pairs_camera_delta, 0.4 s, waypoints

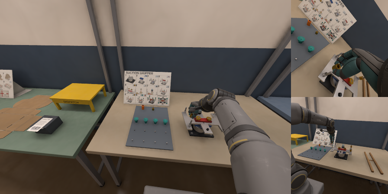R 259 100 539, -1 82 57, 8 -57 82, 10, tips 12 27 104, 20 50 105, 5 49 105. Base. Camera 562, 0 -82 -57

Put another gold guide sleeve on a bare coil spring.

position x=+7 y=+11 z=+2 rotation rx=-0.2 ry=+0.3 rz=+0.0 grip=-10 thumb thumb_x=+0 thumb_y=+8 thumb_z=-2 index index_x=-1 index_y=-5 index_z=-1 middle middle_x=+0 middle_y=-5 middle_z=-2 | base forward=+0 left=+0 turn_left=+0.0
